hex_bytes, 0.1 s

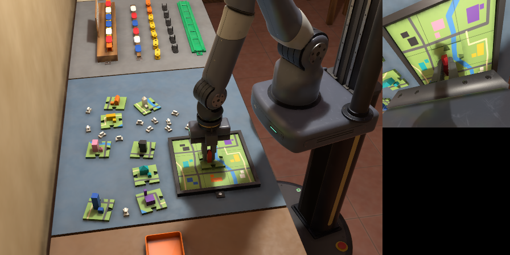R 45 886 924, 0 100 0, 99 0 15, 12. Base. Camera 1768, 0 64 76, 100 1 0

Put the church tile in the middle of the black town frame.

8067FA7F580C802802FF3800800800
